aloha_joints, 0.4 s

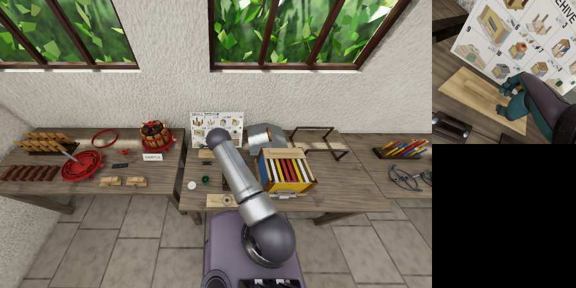R joints -24 86 -13 63 46 -4 -19, 686 164 818, 0 0 -100, 100 -1 0, 27, tips 15 26 124, 24 68 125, 7 68 125, -10 40 66, -22 40 59. Torso joints 881. Base. Head 0 52. Camera 19 155 1760, 61 0 -79, 0 -100 0
[-0.422, 1.505, -0.235, 1.104, 0.796, -0.073, -0.329, 0.28, 0.015, 0.026, 0.124, 0.024, 0.068, 0.125, 0.007, 0.068, 0.125, -0.010, 0.040, 0.066, -0.022, 0.040, 0.059, 0.881, 0.000, 0.000, 0.000, 0.000, 0.908]

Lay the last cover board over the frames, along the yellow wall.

[-0.416, 1.511, -0.233, 1.094, 0.794, -0.073, -0.330, 0.28, 0.015, 0.027, 0.124, 0.024, 0.067, 0.125, 0.007, 0.067, 0.125, -0.010, 0.039, 0.065, -0.021, 0.040, 0.058, 0.881, 0.000, 0.000, 0.000, 0.000, 0.908]
